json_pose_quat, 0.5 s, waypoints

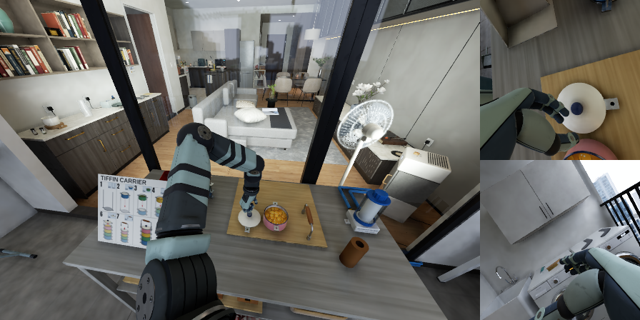R 301 -588 339, 98 20 -7, 21 -97 9, 81, tips 13 -10 103, 18 89 104, 3 90 105, -11 90 102. L 422 450 112, 56 -4 -83, 82 -6 56, 24, tips 12 -21 105, 20 -58 105, 6 -58 106, -9 -34 55. Base. Head 56 34. Camera 101 73 699, 46 69 -56, 83 -56 0
{"right": {"position": [0.301, -0.588, 0.339], "rotation": [0.037, -0.722, -0.108, -0.683], "gripper": 0.081, "thumb": [0.013, -0.010, 0.103], "index": [0.018, 0.089, 0.104], "middle": [0.003, 0.090, 0.105], "ring": [-0.011, 0.090, 0.102]}, "left": {"position": [0.422, 0.450, 0.112], "rotation": [0.216, 0.702, 0.649, 0.200], "gripper": 0.024, "thumb": [0.012, -0.021, 0.105], "index": [0.020, -0.058, 0.105], "middle": [0.006, -0.058, 0.106], "ring": [-0.009, -0.034, 0.055]}, "base": [0.000, 0.000, 0.000], "head": [0.982, 0.597]}

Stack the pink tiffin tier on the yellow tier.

{"right": {"rotation": [0.036, -0.721, -0.109, -0.683]}, "left": {"position": [0.454, 0.397, 0.098], "rotation": [0.245, 0.778, 0.551, 0.174], "thumb": [0.013, -0.022, 0.104], "index": [0.020, -0.057, 0.105]}}
